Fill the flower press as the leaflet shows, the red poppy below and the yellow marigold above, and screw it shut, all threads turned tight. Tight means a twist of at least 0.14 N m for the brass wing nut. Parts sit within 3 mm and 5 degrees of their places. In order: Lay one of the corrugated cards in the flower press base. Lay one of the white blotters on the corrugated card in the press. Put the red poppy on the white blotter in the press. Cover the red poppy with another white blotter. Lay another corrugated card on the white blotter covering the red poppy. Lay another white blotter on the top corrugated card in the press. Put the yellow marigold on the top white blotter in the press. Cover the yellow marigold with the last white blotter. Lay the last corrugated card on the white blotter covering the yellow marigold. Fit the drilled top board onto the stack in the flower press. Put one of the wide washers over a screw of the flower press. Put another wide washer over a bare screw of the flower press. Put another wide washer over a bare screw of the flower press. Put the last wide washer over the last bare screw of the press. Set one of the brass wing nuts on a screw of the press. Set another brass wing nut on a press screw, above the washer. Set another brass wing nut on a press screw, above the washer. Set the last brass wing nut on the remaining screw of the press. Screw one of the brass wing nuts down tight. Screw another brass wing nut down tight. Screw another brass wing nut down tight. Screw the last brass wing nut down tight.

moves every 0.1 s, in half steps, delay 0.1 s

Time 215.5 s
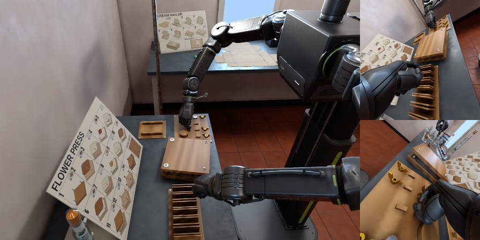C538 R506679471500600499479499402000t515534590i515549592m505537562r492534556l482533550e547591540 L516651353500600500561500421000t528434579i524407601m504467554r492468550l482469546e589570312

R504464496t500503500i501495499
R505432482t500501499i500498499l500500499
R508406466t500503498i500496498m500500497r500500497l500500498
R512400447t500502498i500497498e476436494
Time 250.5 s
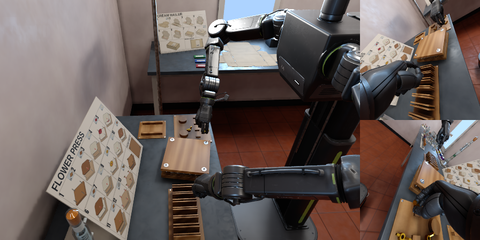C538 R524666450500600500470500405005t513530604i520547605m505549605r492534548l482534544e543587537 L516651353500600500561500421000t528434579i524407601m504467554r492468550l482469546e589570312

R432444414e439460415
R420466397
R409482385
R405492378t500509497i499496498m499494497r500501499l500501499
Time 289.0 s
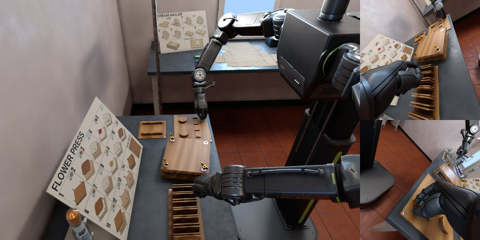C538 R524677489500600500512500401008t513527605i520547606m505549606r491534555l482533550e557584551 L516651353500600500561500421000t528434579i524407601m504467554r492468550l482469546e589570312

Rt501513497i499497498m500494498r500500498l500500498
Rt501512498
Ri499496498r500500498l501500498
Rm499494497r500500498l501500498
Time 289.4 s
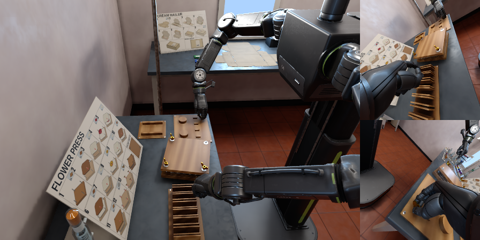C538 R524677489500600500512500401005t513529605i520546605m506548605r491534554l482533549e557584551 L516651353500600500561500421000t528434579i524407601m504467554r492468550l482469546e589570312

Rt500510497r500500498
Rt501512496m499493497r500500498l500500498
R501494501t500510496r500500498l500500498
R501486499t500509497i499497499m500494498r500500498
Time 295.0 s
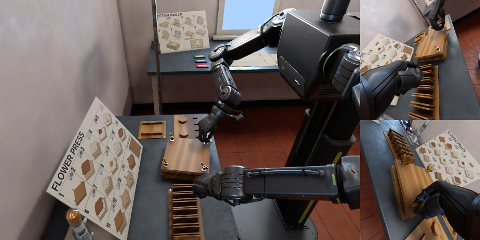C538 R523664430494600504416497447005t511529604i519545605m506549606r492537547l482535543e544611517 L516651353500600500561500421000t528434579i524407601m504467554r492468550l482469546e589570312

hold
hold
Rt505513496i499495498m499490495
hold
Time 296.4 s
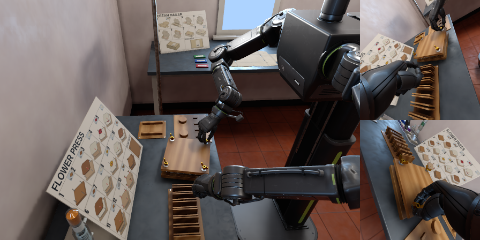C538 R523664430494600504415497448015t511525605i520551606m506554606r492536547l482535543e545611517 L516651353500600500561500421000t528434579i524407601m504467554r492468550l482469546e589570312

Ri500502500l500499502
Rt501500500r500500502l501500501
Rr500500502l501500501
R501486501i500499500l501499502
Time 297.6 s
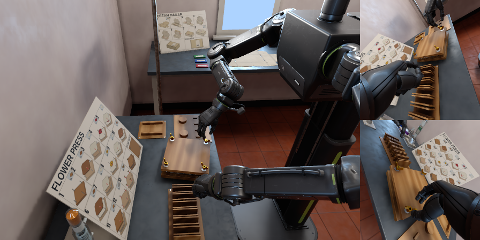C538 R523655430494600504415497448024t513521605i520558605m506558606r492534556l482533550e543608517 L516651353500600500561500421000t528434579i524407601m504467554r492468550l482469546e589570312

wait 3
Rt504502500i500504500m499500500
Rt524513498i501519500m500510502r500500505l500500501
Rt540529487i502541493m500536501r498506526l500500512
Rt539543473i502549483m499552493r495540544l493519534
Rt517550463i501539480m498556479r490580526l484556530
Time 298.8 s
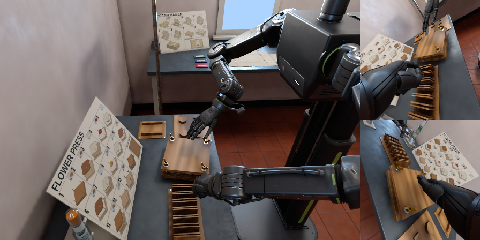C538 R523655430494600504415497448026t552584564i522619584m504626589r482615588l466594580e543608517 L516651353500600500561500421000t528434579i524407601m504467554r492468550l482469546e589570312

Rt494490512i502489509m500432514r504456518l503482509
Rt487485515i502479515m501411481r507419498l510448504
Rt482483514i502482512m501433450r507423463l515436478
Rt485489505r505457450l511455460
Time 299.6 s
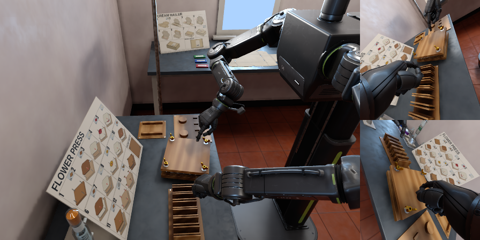C538 R523655430494600504415497448000t528567580i524593601m505534555r492531552l482531548e543608517 L516651353500600500561500421000t528434579i524407601m504467554r492468550l482469546e589570312

R502500517503480495500r500500498 L508500530493500495500
R502500533504462489500l500500499 L513502560487500488500e468492509
R501502550505444482500 L520502592477500483500e441490520
R501502555507436481500 L525504616470500478500e419492532
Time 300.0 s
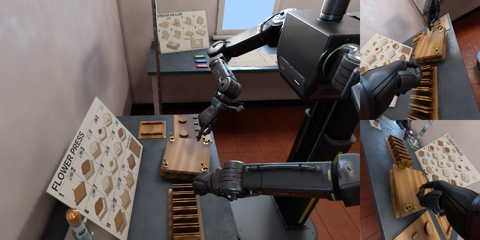C538 R523655432496600505420500441000t528566580i524592602m505534554r492532549l482531546e542606520 L517651357502600497561496421000t528434579i524407601m504467554r492468550l482469546e587569312

R501500552505440482500 L528504628467498475500e401498545
R502498538504456486500 L525504622469498477500e399504552
R501496523501474492500 L522504601473498481500e408502552
L517502570481498488500
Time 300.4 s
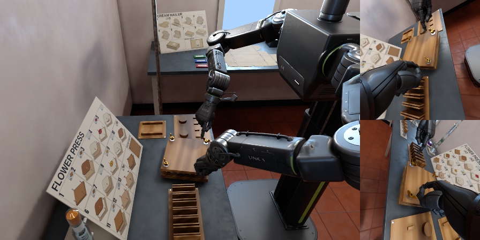C538 R524656440504600509443509419000t528566580i524592602m505534554r492531549l482531546e542596529 L521652374515597481559475423000t528434579i524407601m504467554r492468550l482469546e574568318

L512500540
L506498519
hold
hold
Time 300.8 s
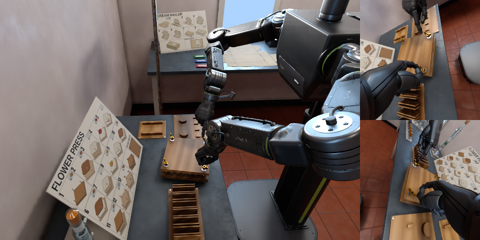C538 R524656441505599509447510416000t528566580i524592602m505534554r492531549l482531546e542595531 L524653383521594473558466426000t528434579i524407601m504467554r492468550l482469546e565568323

hold
R501502501 L501502501
R503506500 L501506501
R503512500 L501512501
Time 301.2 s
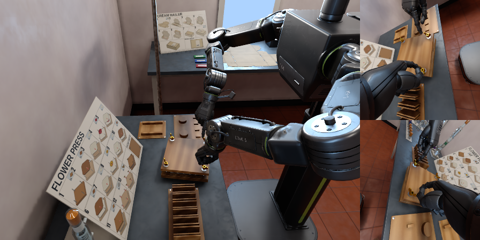C538 R524656441505599509447510416000t528566580i524592602m505534554r492531549l482531546e542595531 L524653383521594473558466426000t528434579i524407601m504467554r492468550l482469546e565568324

R501518499 L501520501
R501524499 L501528501
R501528499 L503532500
R503528500 L504534499
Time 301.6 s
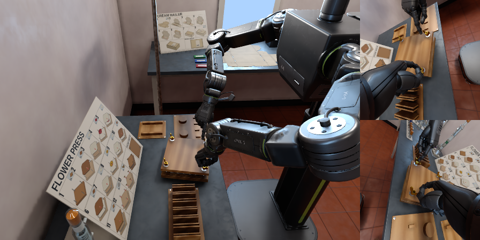C538 R524659441505599509447510416000t528566580i524592602m505534554r492531549l482531546e543596530 L524656383521594473558466426000t528434579i524407601m504467554r492468550l482469546e564570324

R503524500 L507530496
L507526493i500501501
R500508500 L506524492i501500500
L505524490
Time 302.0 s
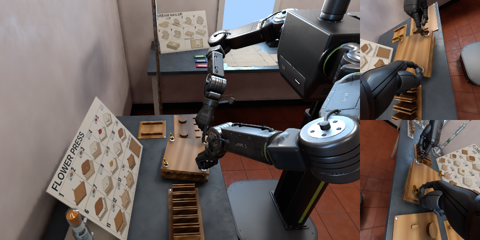C538 R524662441505600509447510416000t528566580i524592602m505534554r492531549l482531546e543598529 L524658384519595475559469425000t528434579i523408602m504467554r492468550l482469546e565572324

Li501501501
hold
hold
hold
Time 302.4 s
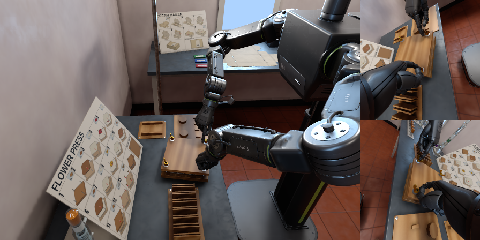C538 R524663441505599509447510416000t528566580i524592602m505534554r492531549l482531546e543599529 L524659383518596477559471425000t528434579i524408602m504467554r492468550l482469546e566572323

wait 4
R497500500
R496500498
hold
hold
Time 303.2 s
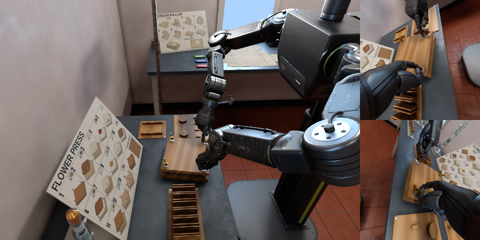C538 R524663441505599509447510416000t528566580i524592602m505534554r492531549l482531546e543599529 L524659383518596477559471424000t528434579i524408602m504467554r492468550l482469546e566572323

hold
R497500505
R496498511
R498498515
R499498517
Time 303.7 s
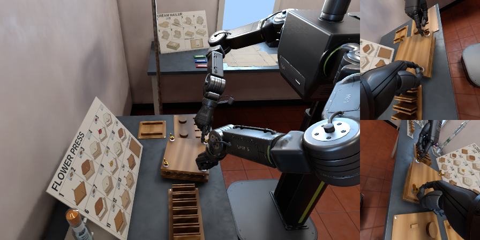C538 R523662442505600509447510416000t528566580i524592602m505534554r492531549l482531546e543598530 L524659383518596477559471424000t528434579i524408602m504467554r492468550l482469546e566572323

R502500517501500499500
R505500517e503490513
R508500515e503490513
R511500512i501500500
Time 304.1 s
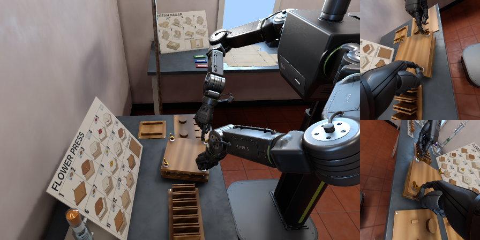C538 R524662444505599509447511416000t528566580i524594601m505534554r492531549l482531546e544597532 L524659383518596477559471425000t528434579i524408602m504467554r492468550l482469546e566572323

R512500511i500498501 Li500501500
R516500510i500497501
R518500505i500496501
R518500503i501495501
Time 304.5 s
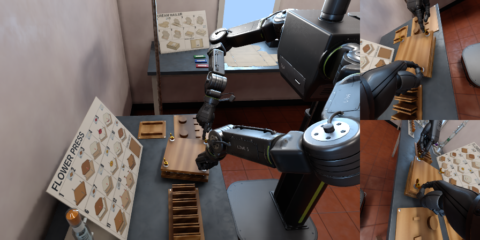C538 R526662446506599509447511416000t528566580i523595601m505534554r492531549l482531546e545597533 L524659383518596477559471424000t528434579i525408601m504467554r492468550l482469546e566572323

R519500497 Li500502501
R517500495i502496501 Li500501501
R516500491i502496501
R515500487 Li499501501
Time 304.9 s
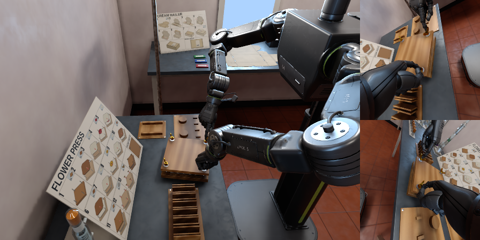C538 R528662446506599509447511416000t528566580i523593601m505534554r492531549l482531546e546597534 L523659383518596477559471425000t528434579i524408602m504467554r492468550l482469546e566572323

R512500484i503497501
R511500482i504498501
R508502479
R504502478
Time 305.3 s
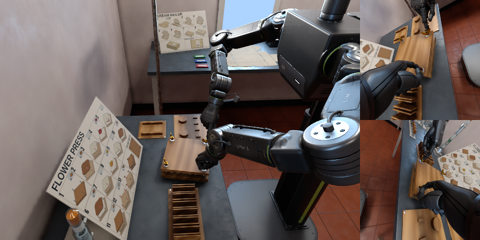C538 R530662444506599509446511416000t528566580i522588603m505534554r492531549l482531546e546599533 L524659383518596477559471425000t528434579i524408602m504467554r492468550l482469546e566572323

R499500477i504502500
R496500480i503504499
R490500482 Li500501501
R487500485i502504499
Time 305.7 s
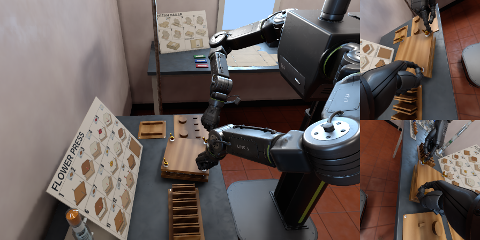C538 R530662441506599509447511416000t528566580i525586604m505534554r492531549l482531546e544600530 L524659383518596477559471425000t528434579i524408602m504467554r492468550l482469546e566572323

R482500486i501505499
R482500489i501506498
R481500493 Li501500500
R480500499i500506498
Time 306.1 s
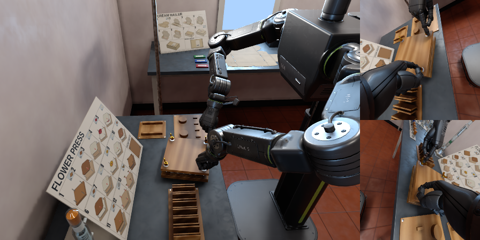C538 R528662439506599509447511416000t528566580i527588604m505534554r492531549l482531546e543600528 L524659383518596477559471425000t528434579i524407602m504467554r492468550l482469546e566572323

R480500502i500506498
R480500504i499506498
R481500509i498506497
R484502512i498506497
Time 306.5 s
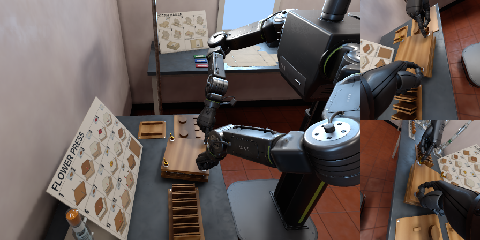C538 R525662439506599509447511416000t528566580i528593602m505534554r492531549l482531546e543599528 L524659383518596477559471425000t528434579i524407602m504467554r492468550l482469546e566572323

R488502516i497505498
R490502516i496501499
R495500518i496500500
R499500517i497499500
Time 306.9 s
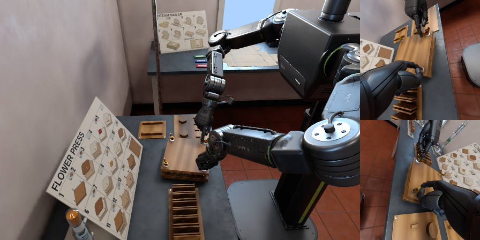C538 R523662441506599509447511416000t528566580i525599599m505534554r492531549l482531546e543598529 L524659383518596477559471425000t528434579i525407602m504467554r492468550l482469546e566572323

R502500517i499495502
R505500517i501494503
R509502516
R510502515 Li500500499
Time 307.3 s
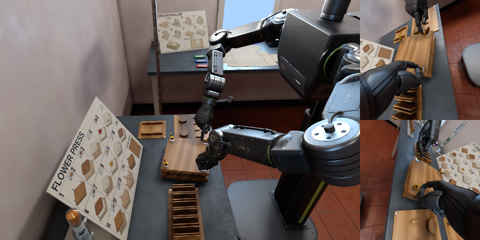C538 R524662444506599509447511416000t528566580i523594601m505534554r492531549l482531546e544597531 L524659383518596477559471425000t528434579i524407602m504467554r492468550l482469546e566572323

R512502511
R515500508
R517500504e502496506 L504520496i499501501
R517500501 Li499502501
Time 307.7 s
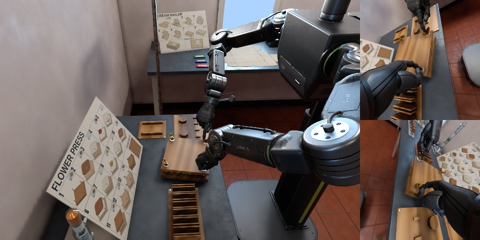C538 R526662446506599509447511416000t528566580i524593602m505534554r492531549l482531546e546597533 L524659383518596477559471425000t528434579i524407601m504467554r492468550l482469546e566572323

R517500498
R514500495
R516502491i501500500 Li500501501
R513502488 Li500501502
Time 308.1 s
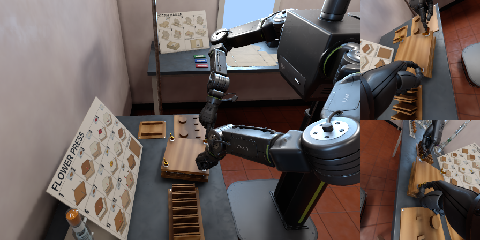C538 R528662446506599509447511416000t528566580i524593602m505534554r492531549l482531546e546597534 L524659383518596477559471425000t528434579i524408601m504467554r492468550l482469546e566572323

R512500484
R511500482 Li499502501
R508502479i503501499 Li500500501
R504502478 Li500499500
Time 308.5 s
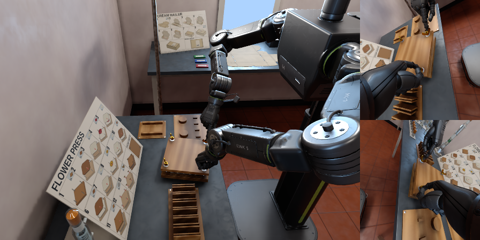C538 R530662444505599509446510416000t528566580i520590603m505534554r492531549l482531546e546598533 L523659383518596477559471425000t528434579i524409602m504467554r492468550l482469546e566572323

R499502477i505503499
R494500478 Li500501500
R491500481i506505498 Li500499500
R487500482 Li500499500
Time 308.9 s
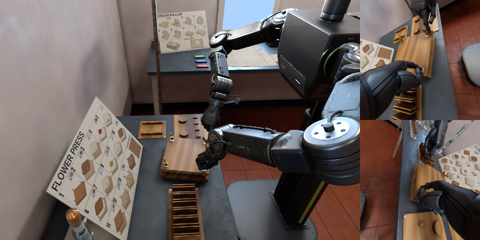C538 R530663441506599509447511416000t528566580i523586604m505534554r492531549l482531546e545600530 L524659383518596477559471425000t528434579i524408602m504467554r492468550l482469546e566572323

R484500485i504507497
R481500488i503509497 Li500501500
R481500493i503509497
R480500499 Li500501500
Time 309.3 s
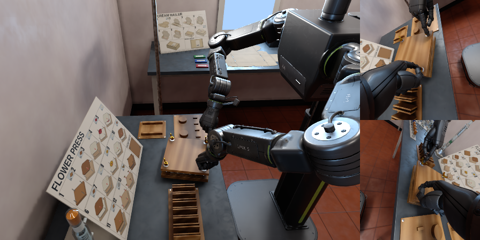C538 R528663439506599509447511416000t528566580i528592602m505534554r492531549l482531546e543600528 L524659383518596477559471425000t528434579i524407602m504467554r492468550l482469546e566572323

R480500502i500505498 Li500500499
R481500506i498503499
R484502509i497501499
R487502512i495499501 Li500501501
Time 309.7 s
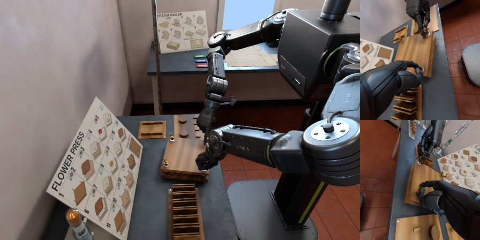C538 R525663439506599509447511416000t528566580i529598599m505534554r492531549l482531546e543599528 L524659383518596477559471425000t528434579i524407601m504467554r492468550l482469546e566572323

R488500513i496496502 Li500502501
R491500514i497495502
R494500511 Li500501501
Li499502502
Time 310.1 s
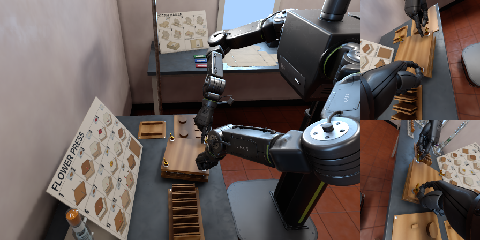C538 R523663441506599509447511416000t528566580i524594601m505534554r492531549l482531546e543598529 L523659383518596477559471425000t528434579i525408601m504467554r492468550l482469546e566572323

Ri500499500
hold
Li500500501
hold
hold
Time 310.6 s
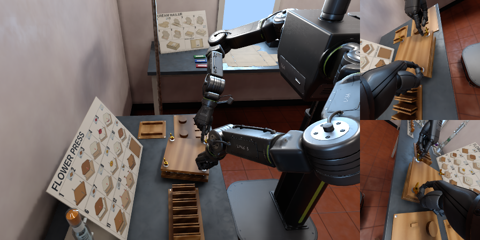C538 R523663442506599509447511416000t528566580i524592602m505534554r492531549l482531546e543598530 L524659383518596477559471425000t528434579i524408602m504467554r492468550l482469546e566572323

hold
R500500506 Li499502500
R501500513
R502500517 Li499501500
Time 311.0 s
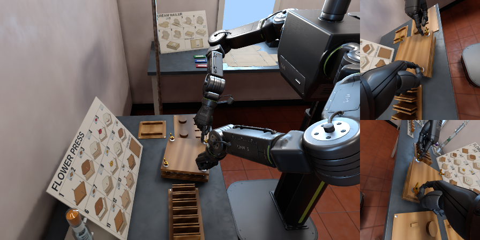C538 R523663442506599509447511416000t528566580i524592602m505534554r492531549l482531546e543598530 L524659383518596477559471425000t528434579i524408602m504467554r492468550l482469546e566572323

R505500517 Li499500500
R509500516
R512500513
R512502511
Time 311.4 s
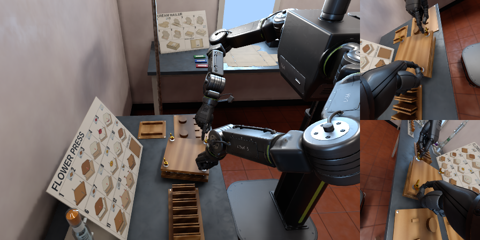C538 R524662445506599509447511416000t528566580i524592602m505534554r492531549l482531546e545597532 L524659383518596477559471424000t528434579i524408602m504467554r492468550l482469546e566572323

R514502509 Li500500501
R515502505
R517500501
R517500498i500499501 Li500499500
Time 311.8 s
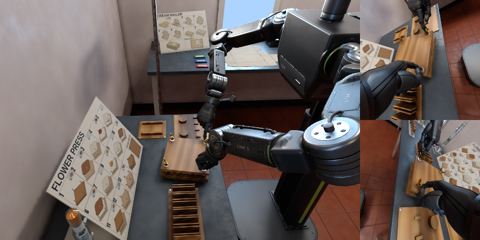C538 R526663446506599509447511416000t528566580i524593601m505534554r492531549l482531546e546597534 L524659383518596477559471425000t528434579i524408603m504467554r492468550l482469546e566572323

R517500495 Li500499499
R516500491
R515502487i502498501
R512502484i503498501
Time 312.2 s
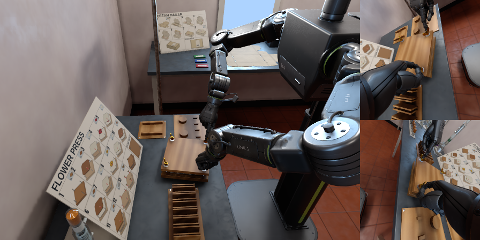C538 R529663446506599509447511416000t528566580i522593602m505534554r492531549l482531546e547598534 L524659383518596477559471424000t528434579i524408602m504467554r492468550l482469546e566572323

R511502482
R510502481i506500500e488502484 Li500499500
R507502478i506500500
R500500479i505503498
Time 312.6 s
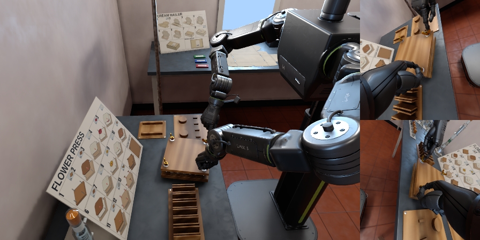C538 R530663443506599509446511416000t528566580i522589604m505534554r492531549l482531546e546600532 L524659383518596477559471425000t528434579i524408602m504467554r492468550l482469546e566572323

R494500478i504504498
R490500482
R487500485i503505498
R484500488i502506498
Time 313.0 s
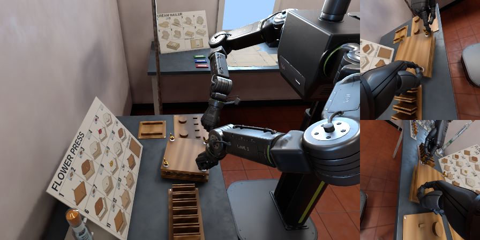C538 R530663441506599509447511416000t528566580i526587603m505534554r492531549l482531546e544600530 L524659383518596477559471425000t528434579i524408602m504467554r492468550l482469546e566572323

R481500490i502506498 Li500500499
R481500493i501507497
R479500497i498506497
R480500502i497506498 Li500499500
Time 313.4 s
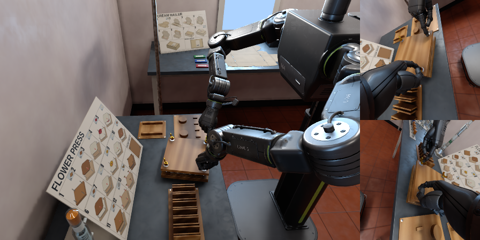C538 R527663439506599509447511416000t528566580i529591602m505534554r492531549l482531546e543600528 L524659383518596477559471425000t528434579i524407601m504467554r492468550l482469546e566572323

R481500506 Li500498500
R482500510i498503499
R485502513i497501500
R488502516i497499500 Li500499501
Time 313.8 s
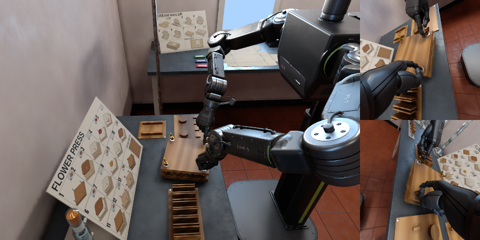C538 R525663440506599509447511416000t528566580i527596600m505534554r492531549l482531546e543599528 L524659383518596477559471425000t528434579i524407601m504467554r492468550l482469546e566572323

R490502516i496499500 Li500500501
R495502518i496498501 Li500501501
R497500518i496497501 Li500502501
R502500520i497496502
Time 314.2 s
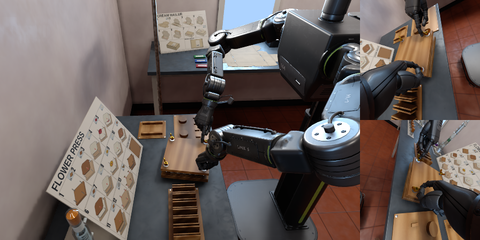C538 R523663442506599509447511416000t528566580i525597600m505534554r492531549l482531546e543598530 L524659383518596477559471425000t528434579i524407602m504467554r492468550l482469546e566572323

R503500519i498497501
R509502516 Li499502501
R512502513i499497501
R515502511i499497501
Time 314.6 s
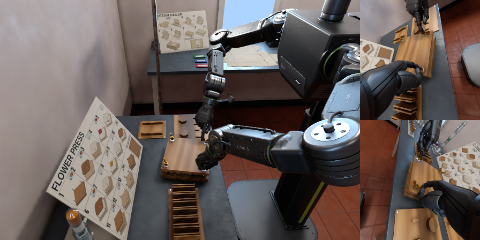C538 R524663445506599509447511416000t528566580i523596600m505534554r492531549l482531546e545597532 L524659383518596477559471425000t528434579i524408602m504467554r492468550l482469546e566572323

R515500508i500497502
R517500504i501496502
R517500501
R519502497i501493503
